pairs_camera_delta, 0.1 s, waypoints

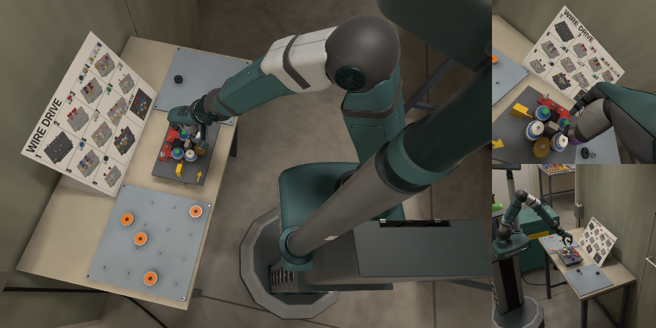R -179 -93 903, -5 36 93, -91 -39 10, 13, tips 15 27 124, 15 67 126, 6 43 74. Base. Camera 1827, 5 -39 -92

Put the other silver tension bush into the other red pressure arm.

position x=+52 y=-8 z=+48 rotation rx=+1.9 ry=+1.5 rz=-0.4 grip=-1 thumb thumb_x=+0 thumb_y=+0 thumb_z=+1 index index_x=+0 index_y=+0 index_z=+0 middle middle_x=+0 middle_y=+0 middle_z=-1 | base forward=-1 left=+0 turn_left=+0.0
